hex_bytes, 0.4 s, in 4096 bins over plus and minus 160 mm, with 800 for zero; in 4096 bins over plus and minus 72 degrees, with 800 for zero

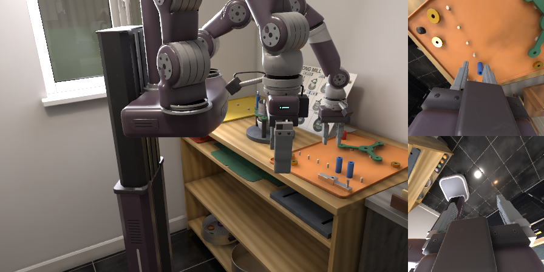R 132 273 589, 0 100 0, -12 0 -99, 94. L 426 464 1098, 0 100 1, 99 1 -10, 35. Base. Camera 572, -2 36 93, 100 5 0

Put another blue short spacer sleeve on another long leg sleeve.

80180680280080080000063F8ED8BE80180778EA04800800800
